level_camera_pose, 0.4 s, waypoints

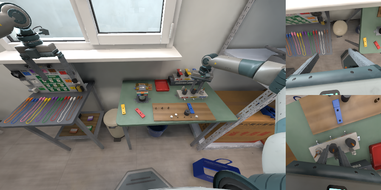R 420 525 576, 0 100 0, -91 0 42, 34. L -460 299 437, 0 100 0, 99 0 12, 128. Base. Camera 591, 0 71 71, 100 0 0
R605631394500600500409500542034 L385575359500600500599500512128 B500500500

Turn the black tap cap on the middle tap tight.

R605631394500600500493500600029
